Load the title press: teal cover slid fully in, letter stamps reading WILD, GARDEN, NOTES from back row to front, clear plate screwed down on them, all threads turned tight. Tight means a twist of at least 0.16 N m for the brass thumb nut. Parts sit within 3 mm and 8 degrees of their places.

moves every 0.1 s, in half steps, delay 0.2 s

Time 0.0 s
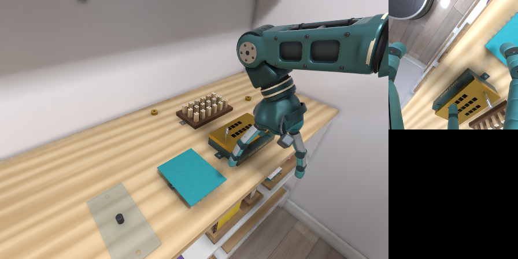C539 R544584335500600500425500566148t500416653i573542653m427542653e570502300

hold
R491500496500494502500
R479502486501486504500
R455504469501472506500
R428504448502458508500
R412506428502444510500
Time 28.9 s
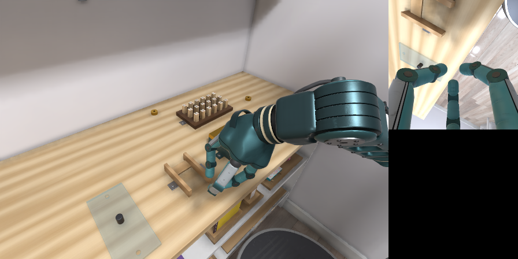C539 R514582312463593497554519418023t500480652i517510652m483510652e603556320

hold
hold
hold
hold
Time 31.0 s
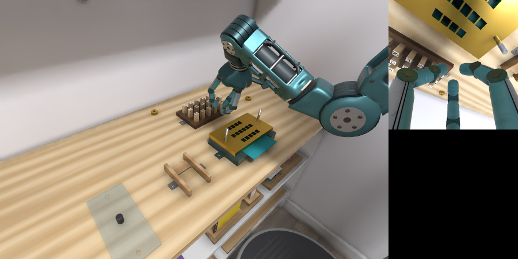C539 R525584390479597513428494431023t500480652i517510652m483510652e576550336

R514540607491554496500
R510538580493540497500
R507526552496528499500
R503512526
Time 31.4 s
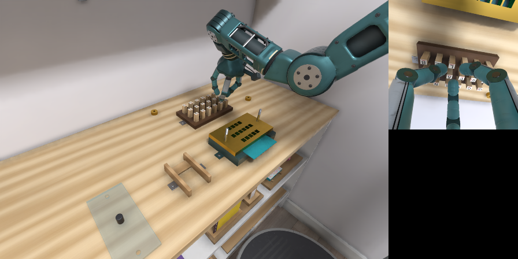C539 R528587412487598513407492464023t500480652i517510652m483510652e565538356

R502504508500504500500
hold
hold
R500526500
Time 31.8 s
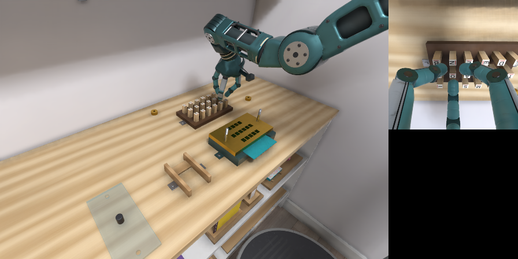C539 R529592422490599512402492481023t500480652i517510652m483510652e562532363

R500550500
R500550500
R500534500502502500500
R500518500
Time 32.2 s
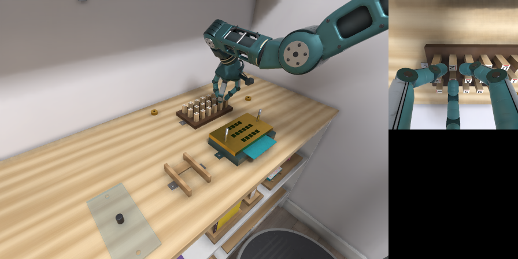C539 R529597422490599512402492481023t500480652i517510652m483510652e562532363

R500506498500500500500
hold
R500500500
hold
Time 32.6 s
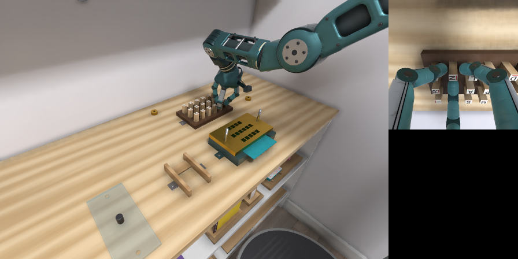C539 R529602422490599512402492482023t500480652i517510652m483510652e561531364

hold
Rt500502500i498499500m502499500
Rt500504500i496498500m504498500
hold
Rt500504500i496498500m504498500
Rt500504500i496497500m504498500
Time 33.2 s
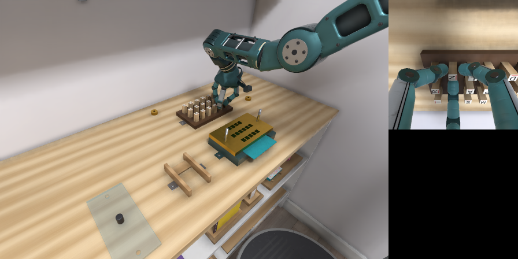C539 R529602422490599512402492481018t500483652i515509652m485508652e561531364

Rt500501500i498499499m501499499
Rt500503498i494497497m505497497
R500500500t500505497i491495495m508495495
R500496500i492495495
R500480500
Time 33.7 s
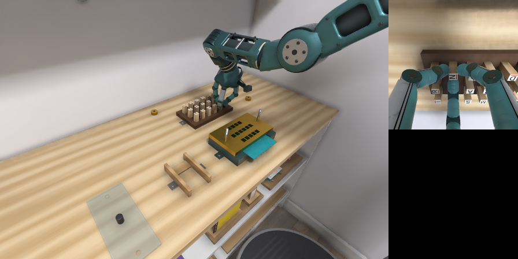C539 R529602422490599512402492481015t500484653i514508653m487508653e561531364

R500460500i493496496m506496497
R504432497500496500500t500506497
R506416491500488500500m505497497
R517428476500468500500
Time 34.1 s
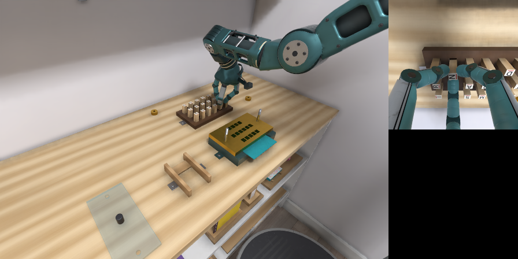C539 R529598422490599512402492481012t500484652i513507652m489507651e562532363

R526454460500448500500
R538480445500430498500
R542494438500418498500
R546500435500412500500
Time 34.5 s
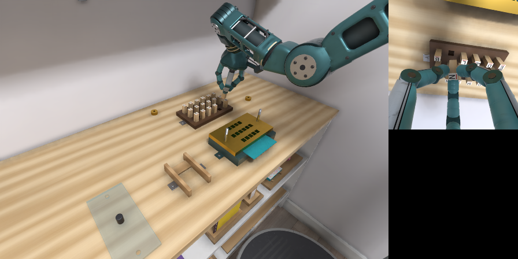C539 R531584419488599511406492467012t500484652i513507652m488507651e567539357

R546502435500412500500
R546502435500412500500
R544502438500414500500
R543500440500418500500i494495497m505496498
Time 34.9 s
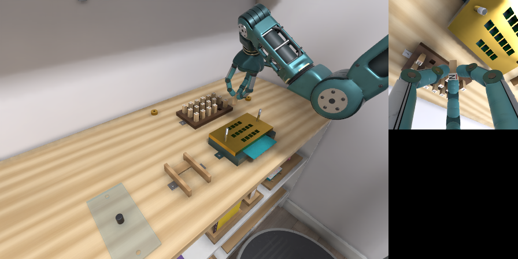C539 R541583404484599501446492416012t500484652i513507652m488507651e581550343

R538500445500426500500i494495497m504496498
R528500459500444500500i494495497m504496498
R517500474500464500500i494495496m505496497
R508500488500482500500i494495496m505496497
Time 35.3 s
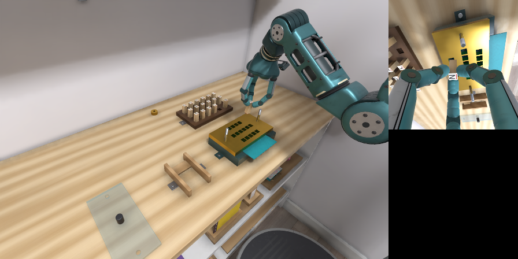C539 R550583391486599492502493400012t500484652i513507652m488507652e593555331

Ri494495496m504496497
Ri495495497m504496497
Ri495495497m504496498
R500502500500502498500i495495497m504496498
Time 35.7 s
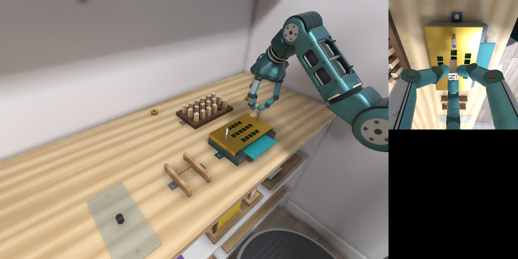C539 R552583388488599491519493402012t500484652i513507652m489507651e595555328

R499504496507506493500i495495497m504496498
R496510493512510489500i495495497m504495497
R496528493511508492500i495495497m504495498
R499546496i495494497m504495498
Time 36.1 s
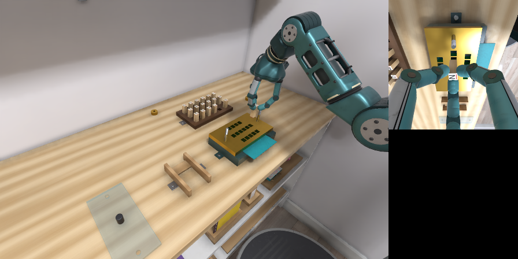C539 R552583388490599492517494402013t500484652i513507652m488507651e595555328

R500548500t500507497i495494497m504495498
R500538502500500500500i495494497m504495497
R500522502i495494497m504495497
Ri495494497m504495497
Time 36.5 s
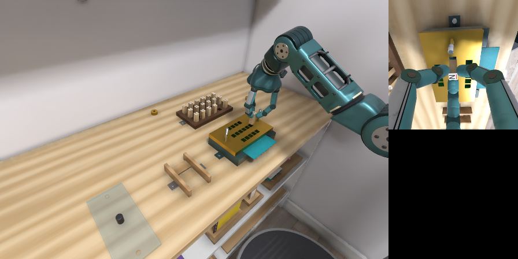C539 R551591387493600497513498401012t500484652i513507652m488507652e598556324

Ri495494497m503495498
Ri495494497m503495498
Rt500505498i496496498m503497499
R500502500t500502499i499498499m501499499
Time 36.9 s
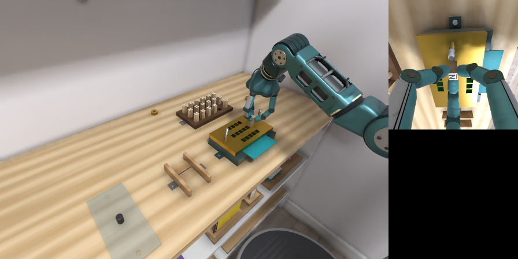C539 R551593387493600497513498401012t500484652i513507652m488507651e598556324

R500506500t500499500i501500500m500500499
R500508500t500499500i501501500m499501500
R500508500t500498500i502501500m498501500
R500502500
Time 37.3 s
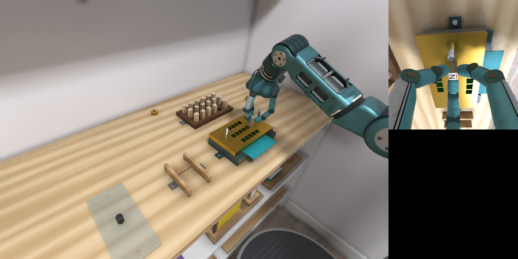C539 R552594387493600497513498401015t500483652i514508652m488507651e598556323

R500496500
R500478500i501501500m498501500
R498464500t500499500m498501500
R485468505i501501500m497501500
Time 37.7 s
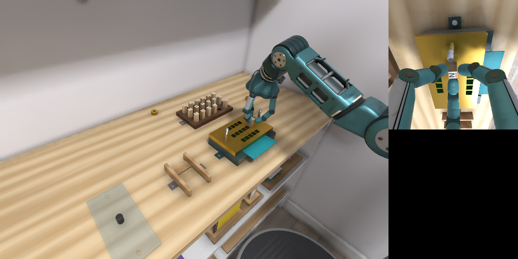C539 R552594387494600497513498401018t500482652i515509652m486508652e598556323

R466482511498498500500m498501501
R433500522496498501500
R405512532495496503500
R384518540495496505500
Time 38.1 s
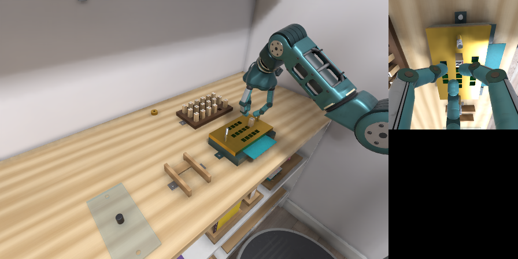C539 R547589389493600496514497401021t500481652i516509652m484509652e595555327

R378520542495496505500
R377518540495496505500
R383516538495498505500
R408514529497498505500
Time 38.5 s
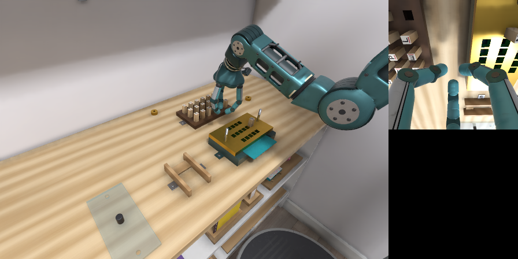C539 R526592396491599493516494402022t500481652i516510652m483510653e581551339

R435514522499498504500
R468522511
R489528504
R500530500
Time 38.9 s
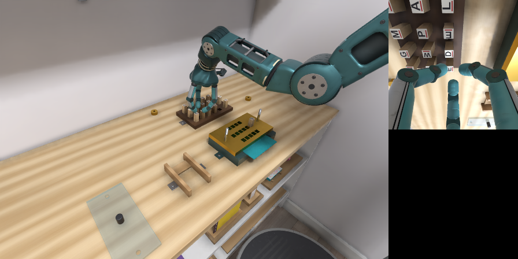C539 R505596403489599489519491402022t500481652i516509652m483510653e566543349

R502524500
R502516500
R500506500
hold
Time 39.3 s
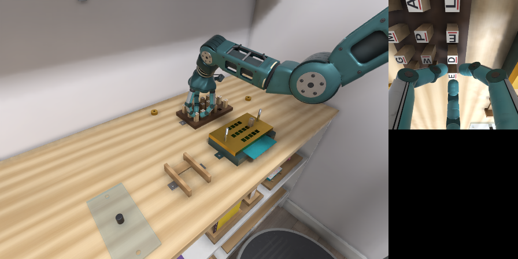C539 R505601403489599489519492402022t500481652i516510652m483510653e566542349

hold
Rt500504500i496498500m504497500
hold
Rt500504500m505497500
Rt500504500i496498500m505497500
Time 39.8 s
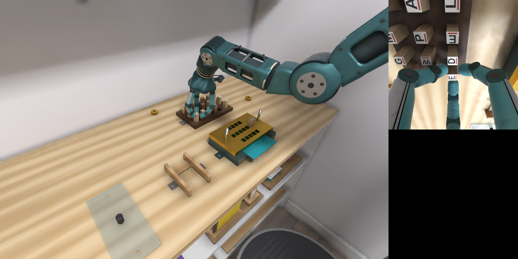C539 R505602403488599490519492402019t500482652i515509652m485509653e566542349

Rt500502499i497498498m504498498
Rt500505497i493496496m508496495
R500490500t500506497i492495495m509495494
R500468500m508496495
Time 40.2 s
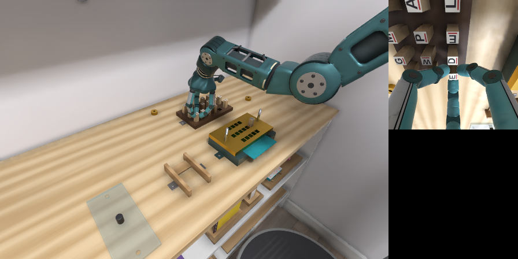C539 R505602403488599490519492402014t500484653i513508653m487507653e566542349

R506440499t500506497m505497497
R513414495m503498499
R538418484i493495496
R572444471
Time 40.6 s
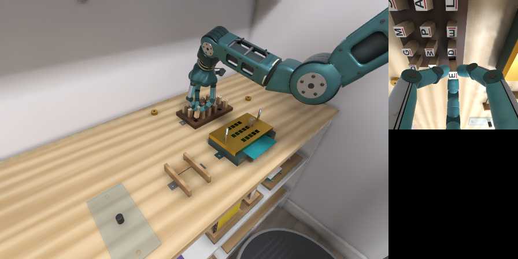C539 R506593403488599490519492402011t500485652i513507652m490506651e566542349

R604474458
R623490452i493495496m503498498
R630498449i493494496
R626502449i493494496
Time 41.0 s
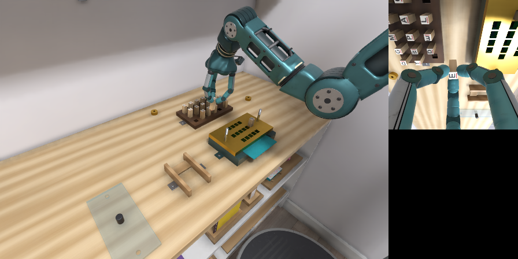C539 R522583396488599490519493402011t500485652i513507652m490506651e575548344

R604502458i494494496
R574502470i494494496m502498499
R541502483i494494496
Ri494493496
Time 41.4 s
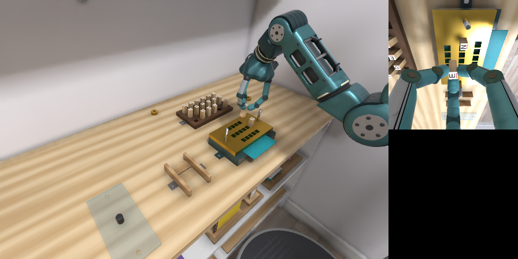C539 R545582386488599490519492402011t500485652i513507652m490506651e592554331

R504502499500500500500i494493496
R500500502500500500500i494493496
Rt500507497i494493496m502498499
R498502498505500493500i494493496
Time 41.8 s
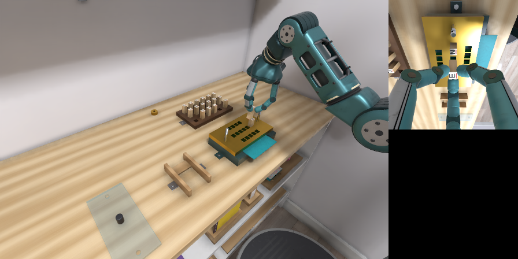C539 R549583385488599490519492402011t500485652i513507652m490506651e595555328

R494508493512502481500i494493496m502498499
R492520491514502481500i494493496m502499499
R493538495508500488500i494493496
R498546498t501506497i494492496m501499499
